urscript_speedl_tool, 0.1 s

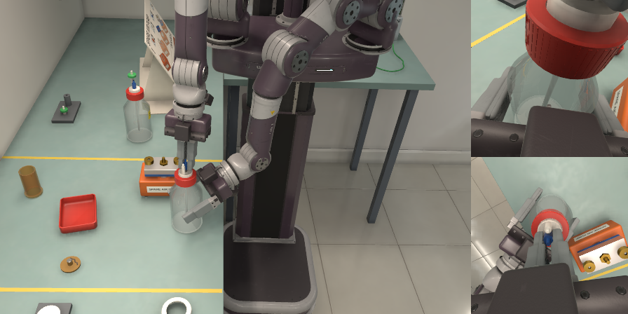R -87 693 831, -4 98 -18, -97 0 24, 10. L -104 817 815, -82 38 -43, -47 0 88, 84. Base. Camera 888, 2 63 78, 100 -4 0

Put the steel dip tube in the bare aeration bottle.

speedl(in_tool([-0.008, 0.001, 0.005, 0.00, 0.00, 0.00]), a=5) # right
rq_move(255) # right
speedl(in_tool([0.000, 0.000, 0.000, 0.00, 0.00, 0.00]), a=5) # left
rq_move(56) # left
set_base([0.000, 0.000, 0.00])
